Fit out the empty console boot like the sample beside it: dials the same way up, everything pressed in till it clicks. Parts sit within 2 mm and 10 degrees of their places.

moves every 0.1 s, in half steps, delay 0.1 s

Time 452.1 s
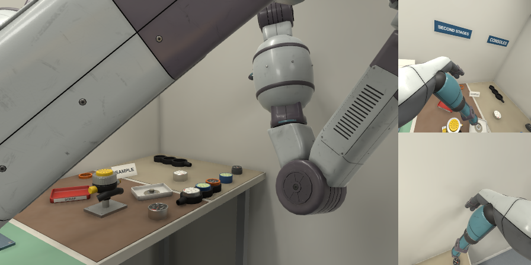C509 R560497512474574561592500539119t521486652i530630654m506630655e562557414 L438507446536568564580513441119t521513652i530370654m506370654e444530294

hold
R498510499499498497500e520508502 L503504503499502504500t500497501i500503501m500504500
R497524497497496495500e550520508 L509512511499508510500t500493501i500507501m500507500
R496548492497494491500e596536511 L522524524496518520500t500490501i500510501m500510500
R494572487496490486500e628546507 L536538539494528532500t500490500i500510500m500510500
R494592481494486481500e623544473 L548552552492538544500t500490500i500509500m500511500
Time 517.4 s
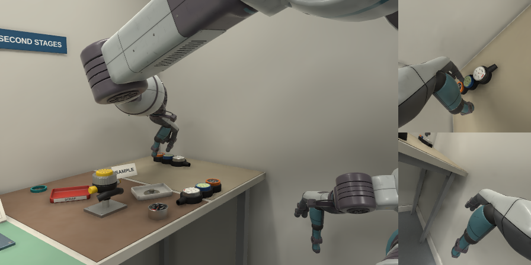C509 R585610474492595529497471596119t521486652i530630654m506630655e700545403 L464569557472595516452501412047t522488653i521396655m509446593e458497417

L503534499
L501534498
L499542497i501498500
L497548497
hold
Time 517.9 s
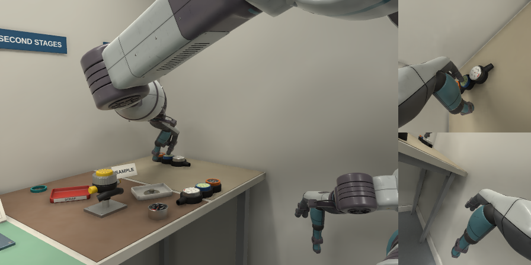C509 R585610473492595529496470595119t521486652i530630654m506630655e700545403 L464572557474595519453504412047t522488653i520397654m509446593e458500415

Li502498501
L499544502i502499502
hold
L499540502i503499502
L499532502
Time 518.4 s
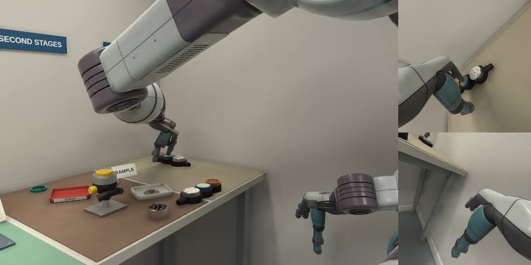C509 R585611473492595529496471596119t521486652i530630654m506630655e700545402 L464572556475595521453507412047t522488653i520396654m509446593e457501414

L499518504
L499500504
L504482501i504499501e498466518
L520474490
L538474475i501500500
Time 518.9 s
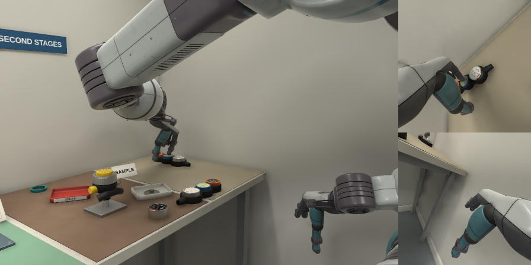C509 R585611474492595529497471596119t521486652i530630654m506630655e700545402 L465570556474595517453502412048t522488653i523395656m509446593e456499415

L547494461i498501499
L547512459
L532524475
L513532492
L504538499
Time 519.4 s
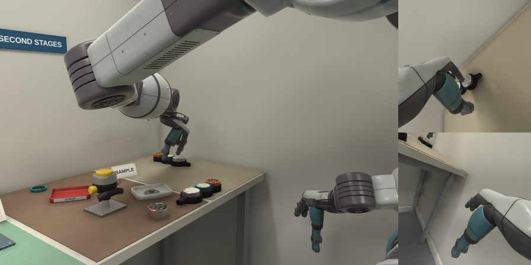C509 R585610474492595529497470595119t521486652i530630654m506630655e700545403 L475570548472595516453501412047t522488653i522396655m509446593e452499409

L503538499
L499544496
L499550497
Li502498501
L498548499
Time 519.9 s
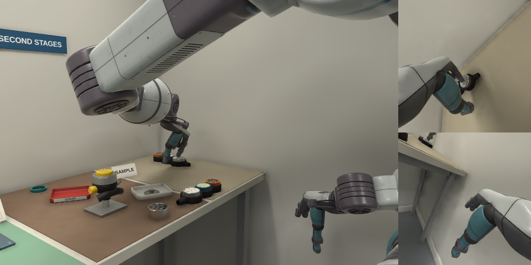C509 R585610473492595529497470595119t521486652i530630654m506630655e700545403 L475572549474595520453505412046t522488653i520397654m509446593e454502408

hold
L498546499i502497501
L498544499
L500534500
L499520502i503497501
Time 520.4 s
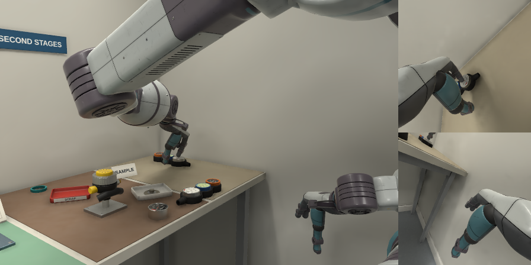C509 R585611473492595529496471596119t521486652i530630654m506630655e700545402 L475572548475595521453507412047t522488653i520396654m509446593e453503407

L499494502e501472523
L502466501e494460519
L504432493i504499501e485452508
L506410481i500501500e477452494
L509424467i498502500
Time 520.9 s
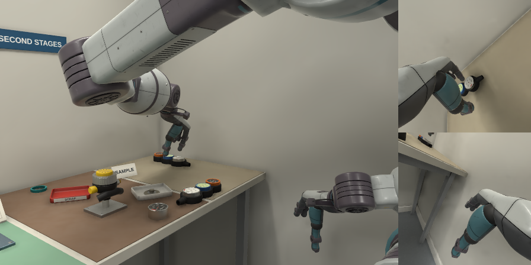C509 R584610475492595529497470595119t521486652i530630654m506630655e700545403 L475562548473595516453501412048t522488653i524393655m509446593e450497408

L513450462
L507468473
L506484483
L503500491
hold
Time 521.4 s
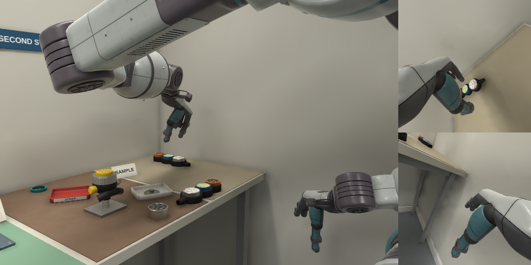C509 R585610474492595529497470595119t521486652i530630654m506630655e700545403 L477550540473595515452501412047t522488653i521395655m509446593e444491403

hold
hold
hold
hold
L501508498
L501510498
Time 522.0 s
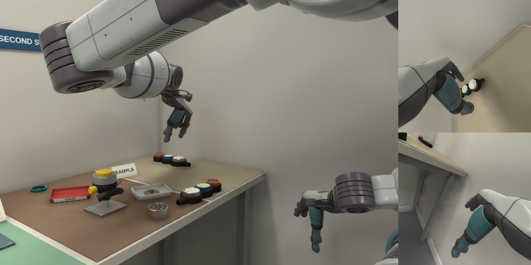C509 R585610474492595529497470595119t521486652i530630654m506630655e700545403 L478550540473595515452500412047t522488653i521395655m509446593e444491402

hold
hold
hold
hold
hold
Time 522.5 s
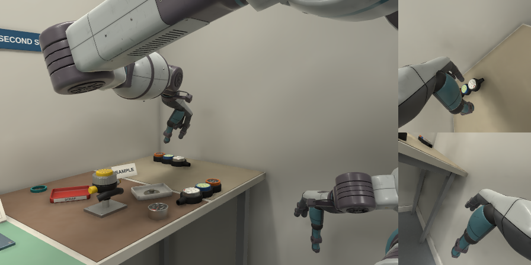C509 R585610474492595529497471595119t521486652i530630654m506630655e700545403 L478551540473595515452500412047t522488653i521395655m509446593e444491402

hold
hold
hold
hold
hold
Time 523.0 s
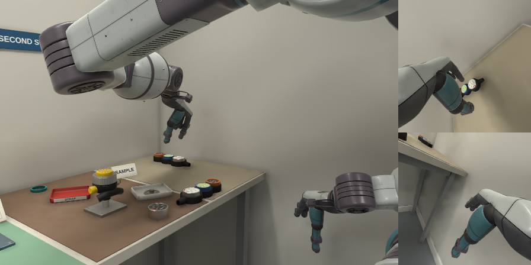C509 R585610474492595529497471596119t521486652i530630654m506630655e700545403 L478551540473595515452500412047t522488653i521395655m509446593e444491402

done
